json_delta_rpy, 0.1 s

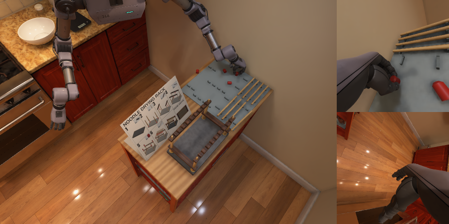R 299 -495 46, -40 -46 -79, 91 -8 -41, 96, tips 15 -12 123, 26 105 124, 5 106 125, -16 106 122, -40 102 103. L 250 729 31, 0 0 -100, -24 -97 0, 15, tips 15 -31 124, 22 -61 125, 5 -60 126, -11 -40 65, -27 -38 59. Base. Camera 1091 -29 1204, -49 14 -86, 28 96 0

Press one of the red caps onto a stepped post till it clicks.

{"left": {"position": {"x": -0.1, "y": 0.0, "z": 4.5}, "grip": 0.00, "thumb": {"thumb_x": 0.5, "thumb_y": -3.8, "thumb_z": -2.6}, "index": {"index_x": 0.0, "index_y": 2.5, "index_z": -1.1}, "middle": {"middle_x": 0.0, "middle_y": 2.0, "middle_z": -1.1}, "ring": {"ring_x": 0.0, "ring_y": 0.0, "ring_z": -1.3}}}
